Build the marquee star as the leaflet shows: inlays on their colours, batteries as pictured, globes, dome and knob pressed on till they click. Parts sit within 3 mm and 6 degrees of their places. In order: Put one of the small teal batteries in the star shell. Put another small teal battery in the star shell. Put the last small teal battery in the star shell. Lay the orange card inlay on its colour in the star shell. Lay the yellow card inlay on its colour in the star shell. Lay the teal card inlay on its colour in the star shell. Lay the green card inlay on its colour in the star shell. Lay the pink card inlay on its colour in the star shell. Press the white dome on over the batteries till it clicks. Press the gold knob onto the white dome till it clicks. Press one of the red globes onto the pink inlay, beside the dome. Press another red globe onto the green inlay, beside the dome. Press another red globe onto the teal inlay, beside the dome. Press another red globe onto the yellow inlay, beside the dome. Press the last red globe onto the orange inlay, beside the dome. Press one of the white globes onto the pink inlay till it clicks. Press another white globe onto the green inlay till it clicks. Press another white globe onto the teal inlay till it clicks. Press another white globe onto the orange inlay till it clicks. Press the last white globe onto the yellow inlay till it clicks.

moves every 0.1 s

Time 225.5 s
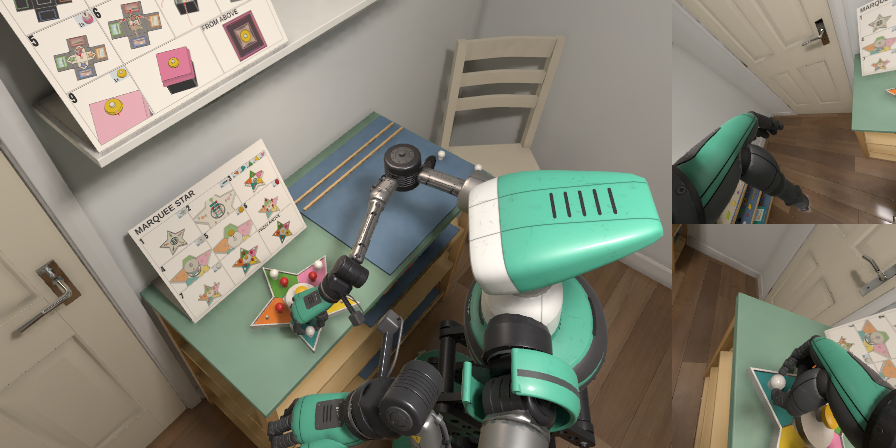C551 R473779388497600503404498471013t515527624i516563625m507545563r490543556l478542551e534725472 L485684299500600500600500497096t515512623i521394624m504394625r487393622l472396602e539701255

R500493500t500491500i499511500r500499502
R501487501t500494500i499509500m500498507r500498506l501498505
R502480505m500498508r500499504l501499504
R503476512500501500500m500499508r500499507
R504481525500502500500l501500502
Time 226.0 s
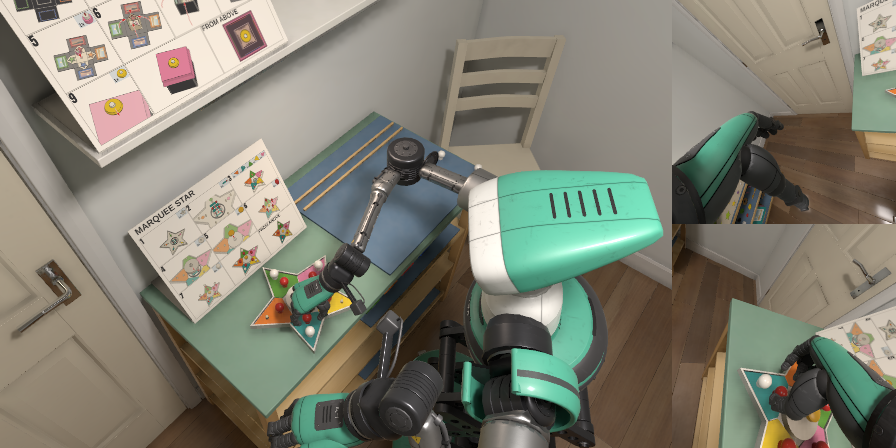C551 R473771391497600502404497471024t515520624i515574626m507543572r490541562l478540555e535721474 L485684299500600500600500497096t515512623i521394624m504394625r487393622l472396602e539701255

R508490536500503499500r500499503
R511496546499503499500r500500502l500500502e531495531
R512499551500504500500r500500501l500500502e538495534
R514500553500504500500e542498531
R516500552500504499500m500500501l500500502e545499528
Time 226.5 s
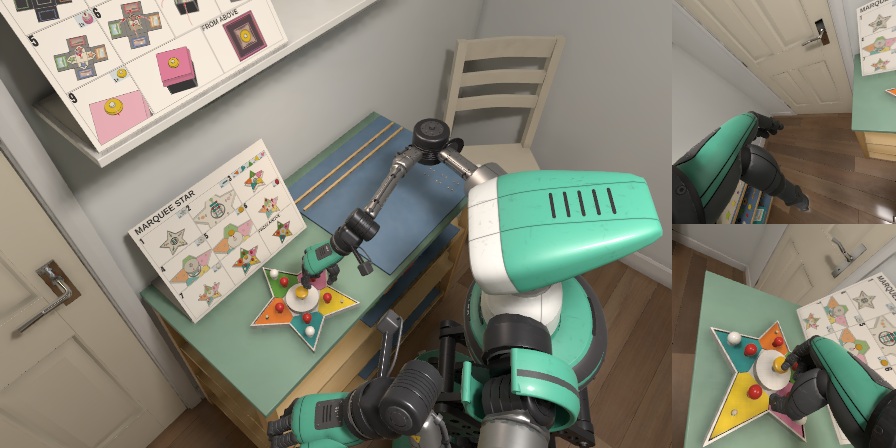C551 R480768417497600502402497478024t515520624i515574626m507543574r490540566l478539558e553719490 L485684299500600500600500497096t515512623i521394624m504394625r487393622l472396602e539701255

R517500551500504499500e546498524
R517500550500504499500
R518500549500504500500
R519499549500504500500l501500500
R520499549500504499500
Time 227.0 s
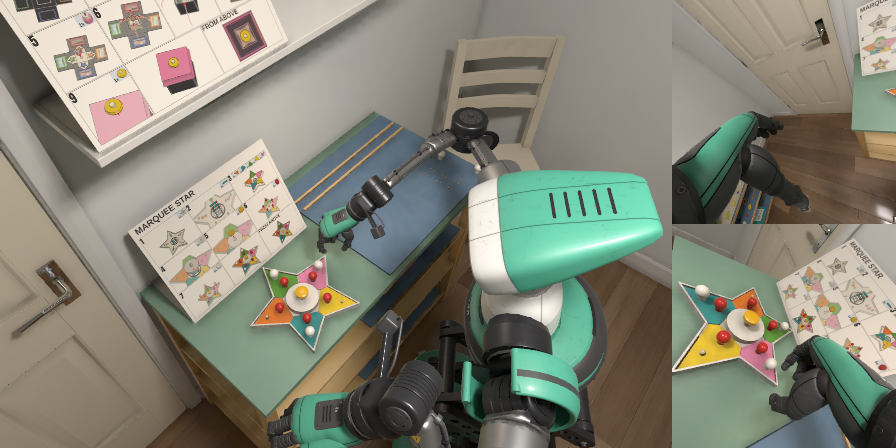C551 R490768444497600502401498486024t515520624i515574626m507543574r490540566l479539560e579719501 L485684299500600500600500497096t515512623i521394624m504394625r487393622l472396602e539701255

R522500548500504499500
R523500547500504499500
R524500546500504500500
R524500545500504500500
R525500545500505499500
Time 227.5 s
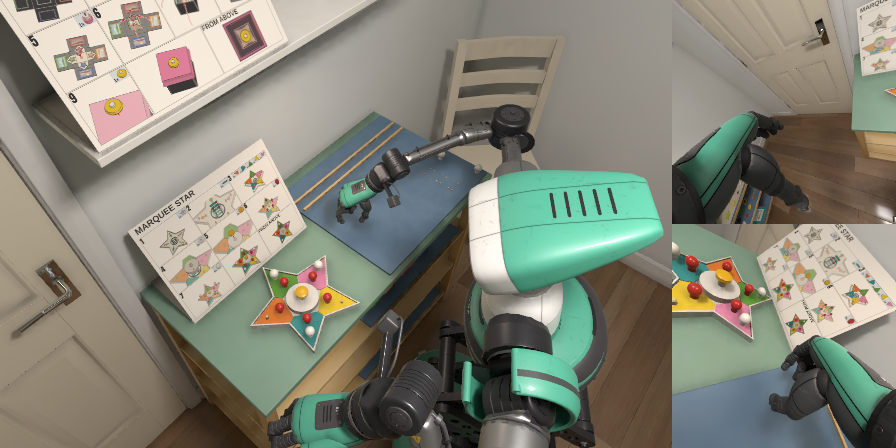C551 R503768469498600502400498493024t515520624i515574626m507543574r490540566l479539559e605717501 L485684299500600500600500497096t515512623i521394624m504394625r487393622l472396602e539701255

R526499544500505499500e540499490
R528499544500504500500e541501487
R529500543500504500500e538502485
R530499542500504499500
R531500541500504499500
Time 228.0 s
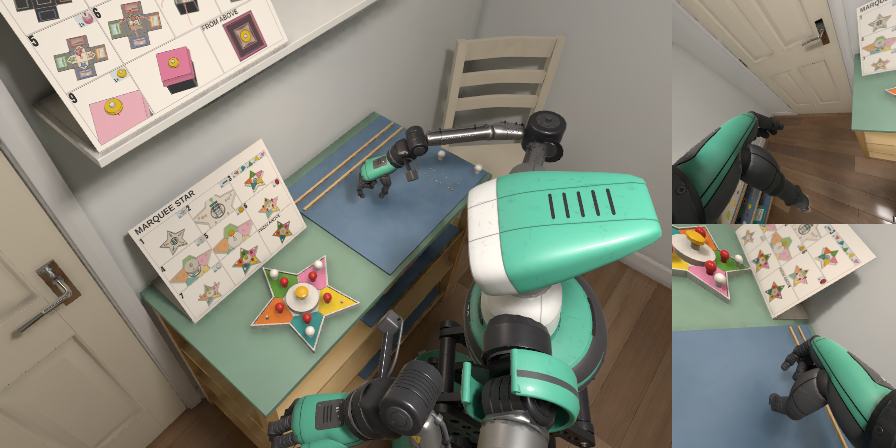C551 R519768492499600501400498501024t515520624i515574626m507543574r490540566l479539559e626716494 L485684299500600500600500497096t515512623i521394624m504394625r487393622l472396602e539702256

R531499541500504499500
R533500541500504499500
R535499540500504500500e524503483
R536500539499505500500e521506484
R536500538500505499500e518505485
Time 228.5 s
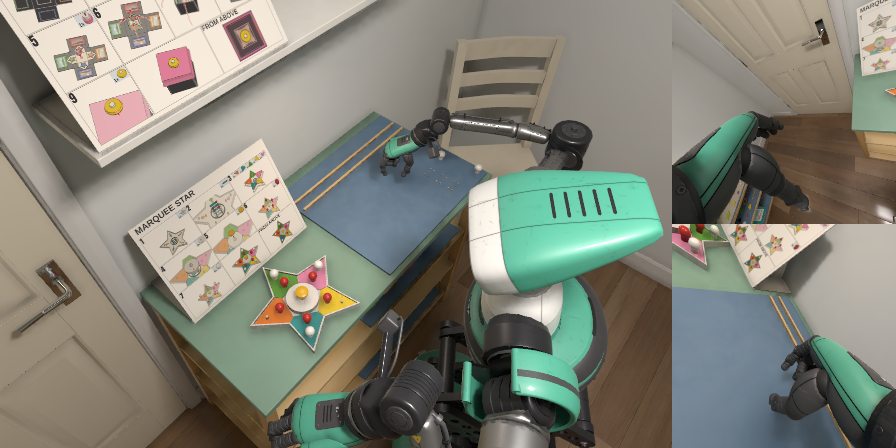C551 R537768513499600500400499509024t515520624i515574626m507543574r490540566l479539560e640717485 L485684299500600500600500497096t515512623i521394624m504394625r487393622l472396602e539701255

R537500537500504499500
R538499537500504499500
R539499537500504500500
R541500535500504499500
R543500534500504499500
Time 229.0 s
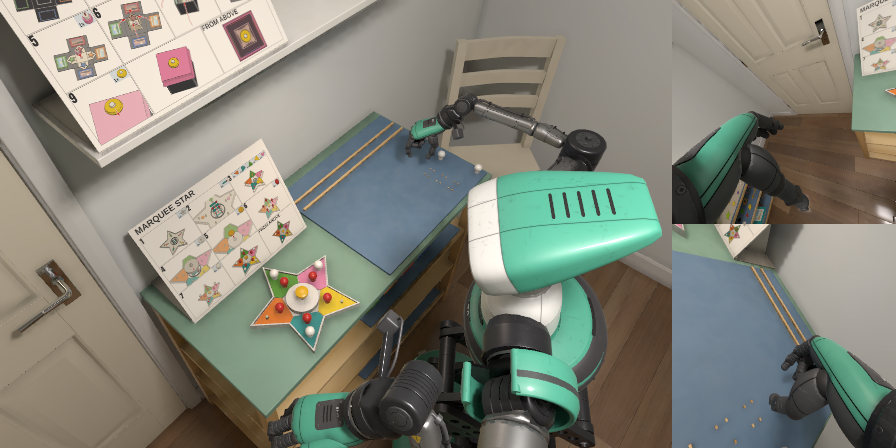C551 R559768532500600500401500516024t515520624i515574626m507543574r490540566l479539559e647719478 L485684299500600500600500497096t515512623i521394624m504394625r487393622l472396602e539701256

R542500534500504499500e506507493
R540505531500504500500
R536510527500503500500
R527513519500503499500
R517513512
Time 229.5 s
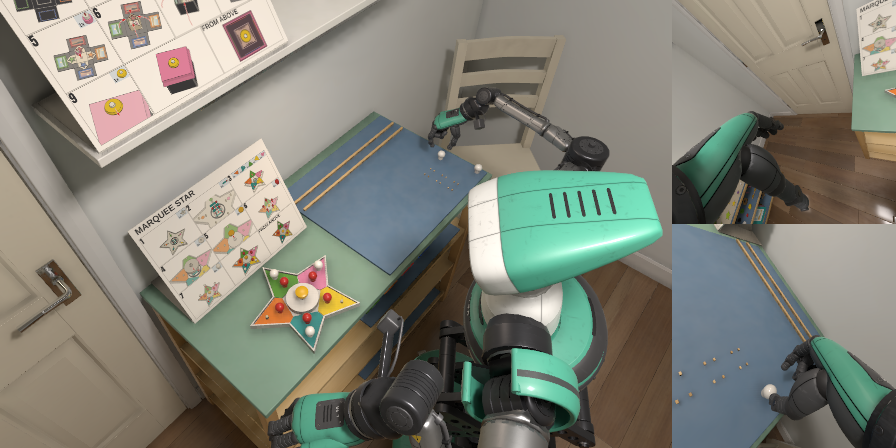C551 R577773546500600500403500522024t515520624i515574626m507543574r490540566l479539559e649722475 L485684299500600500600500497096t515512623i521394624m504394625r487393622l472396602e539701256

R508509506
hold
hold
hold
R499507499t500505500i500494500
